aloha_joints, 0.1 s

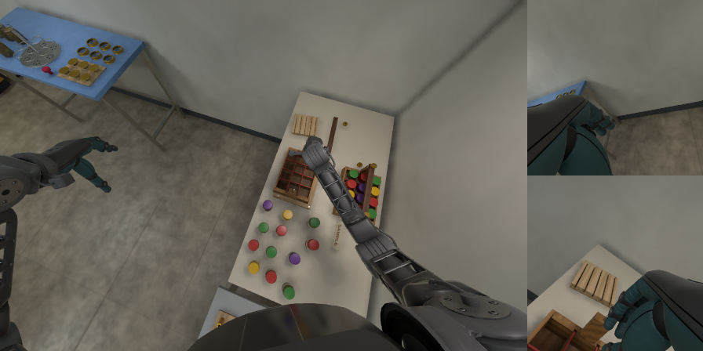R joints 7 17 -17 98 -12 -72 52, 552 -275 992, 6 -3 -100, 87 -50 7, 14, tips 14 32 125, 24 62 126, 6 60 125, -10 40 66. L joints 8 62 8 130 56 -89 31, 460 363 1290, 0 0 -100, -100 0 0, 96, tips 15 12 123, 21 -106 124, 4 -106 125, -13 -107 122. Torso joints 585. Base. Camera 213 -10 1721, 33 -6 -94, -18 -98 0
[0.141, 1.074, 0.146, 2.267, 0.983, -1.557, 0.536, 1.00, 0.015, 0.012, 0.123, 0.021, -0.106, 0.124, 0.004, -0.106, 0.125, -0.013, -0.107, 0.122, 0.118, 0.305, -0.302, 1.716, -0.211, -1.256, 0.903, 0.14, 0.014, 0.032, 0.125, 0.024, 0.062, 0.126, 0.006, 0.060, 0.125, -0.010, 0.040, 0.066, 0.585, 0.000, 0.000, 0.000]

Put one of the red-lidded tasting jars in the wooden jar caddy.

[0.140, 1.074, 0.147, 2.267, 0.983, -1.557, 0.536, 1.00, 0.015, 0.012, 0.123, 0.021, -0.106, 0.124, 0.004, -0.106, 0.125, -0.013, -0.107, 0.122, 0.117, 0.305, -0.303, 1.716, -0.211, -1.256, 0.903, 0.48, 0.014, -0.001, 0.126, 0.019, 0.096, 0.127, 0.005, 0.041, 0.091, -0.010, 0.040, 0.066, 0.585, 0.000, 0.000, 0.000]
